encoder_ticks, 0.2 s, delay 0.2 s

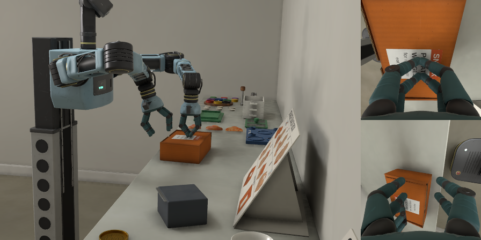R joints 106 29 -107 131 75 -75 -78, 369 -41 130, 33 4 -94, -94 -4 -33, 59, tips 18 -38 131, 19 38 131, -19 37 131, -19 -38 131. L joints 93 32 -101 100 91 -80 -113, 462 94 93, 1 0 -100, 100 -1 1, 0, tips 18 3 130, 19 -7 131, -19 -4 130, -19 5 130. Torso joints 669. Base. Camera 836 -1662 502, -23 95 -19, 97 24 2
3258,2376,829,3539,2903,1190,1160,59,18,-38,131,19,38,131,-19,37,131,-19,-38,131,3108,2414,895,3183,3080,1139,757,0,18,3,130,19,-7,131,-19,-4,130,-19,5,130,669,0,0,2048

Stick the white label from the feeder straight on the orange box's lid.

3287,2576,833,3475,3062,1159,898,60,18,-38,131,19,37,131,-19,38,131,-19,-38,131,3133,2416,880,3193,3101,1143,760,0,18,-12,121,19,20,115,-19,20,114,-19,-19,115,667,0,0,2048
